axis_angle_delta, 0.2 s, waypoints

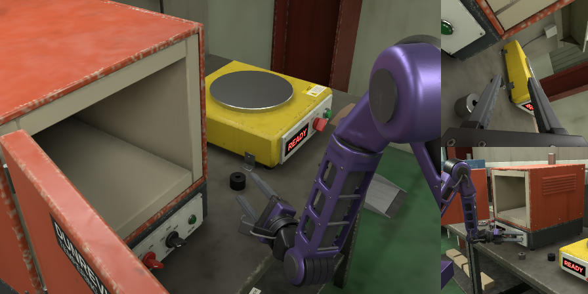R 426 284 119, 97 22 -9, 19 -51 84, 45. Camera -319 457 741, 82 -13 -56, -16 -99 0

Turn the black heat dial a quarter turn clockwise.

position: -4.5 3.2 -0.8; rotation: -0.53 -0.24 0.81 3.1; gripper: 4.1
